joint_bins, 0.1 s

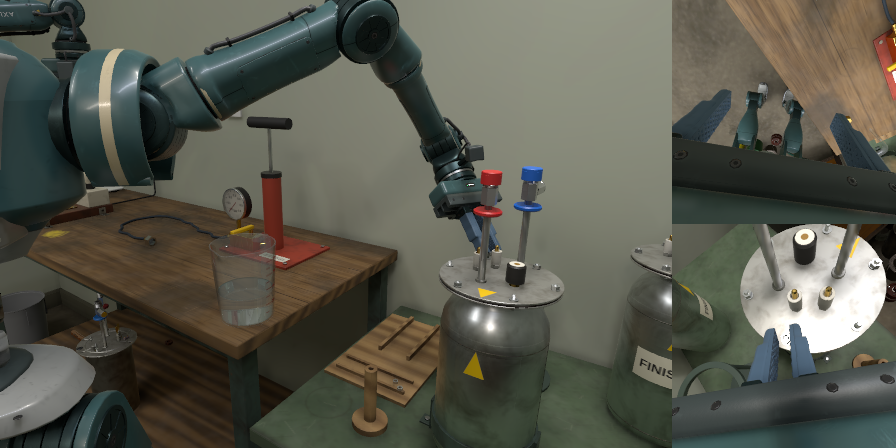R joints -7 118 -52 78 105 -76 -45, 99 -732 984, -66 -20 -73, -31 95 1, 14. L joints 118 12 -97 72 -63 98 -120, 484 26 1175, 0 0 -100, 0 -100 0, 110. Torso joints 415. Base. Camera -553 -408 1231, 95 -11 -29, -11 -99 0

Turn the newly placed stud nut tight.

129 129 126 129 128 129 128 56 128 128 128 128 128 128 128 255 128 128 128 128
